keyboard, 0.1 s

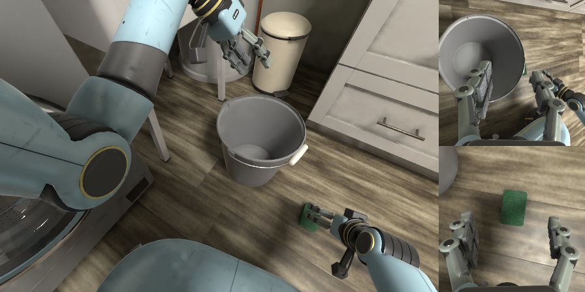R 317 583 154, 12 86 50, 94 7 -34, 90. L 81 254 405, 62 78 6, 65 -47 -60, 55. Head 21 55. Camera 729, 0 82 57, 100 0 0

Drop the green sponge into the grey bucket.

R> d1 f5 L> f5
